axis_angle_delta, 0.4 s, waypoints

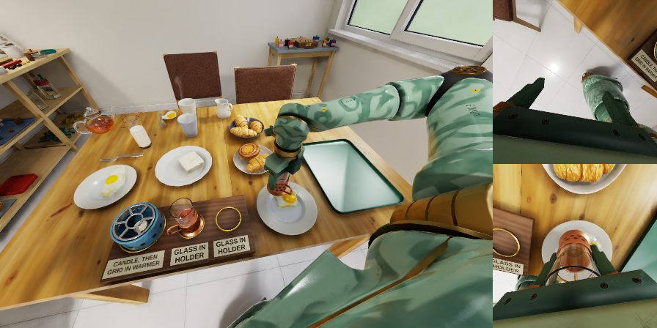R 387 -309 102, 0 -1 -100, 12 -99 1, 58. L 366 402 189, -1 0 -100, 0 -100 0, 110. Base. Head -34 47. Camera 179 -44 517, 57 -38 -73, -55 -83 0

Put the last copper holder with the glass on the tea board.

right position: 0.7 14.8 0.9; rotation: 0.82 -0.55 -0.14 0.5; gripper: 5.3
left position: 0.0 0.0 0.0; rotation: -0.97 0.08 -0.25 0.1
base: 0.0 0.0 0.0
